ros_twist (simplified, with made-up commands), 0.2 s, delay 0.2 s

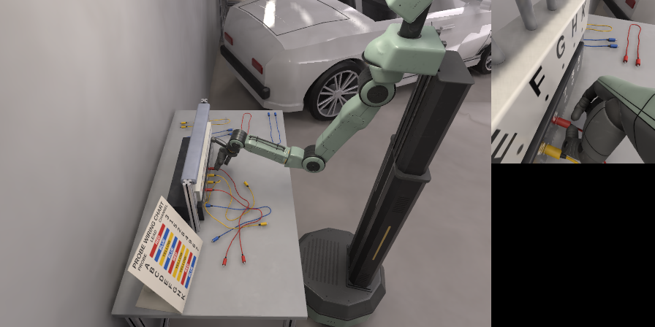R 711 -8 873, 37 40 -84, 21 -92 -34, 4, tips 22 39 129, 24 70 132, 8 54 76, -13 52 67. Base. Camera 274 1068 1977, 19 -71 -68, -97 -24 -1

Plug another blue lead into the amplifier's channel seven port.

twist: {linear: {x: -0.007, y: -0.193, z: 0.056}, angular: {x: -0.21, y: -0.06, z: -0.01}}
gripper: {position: 0.013}
thumb: {thumb_x: 0.000, thumb_y: -0.033, thumb_z: 0.004}
index: {index_x: -0.007, index_y: 0.027, index_z: -0.001}
middle: {middle_x: 0.000, middle_y: -0.001, middle_z: 0.025}
ring: {ring_x: 0.000, ring_y: -0.008, ring_z: 0.021}
cmd_vel: {linear: {x: 0.000, y: 0.000}, angular: {z: 0.00}}
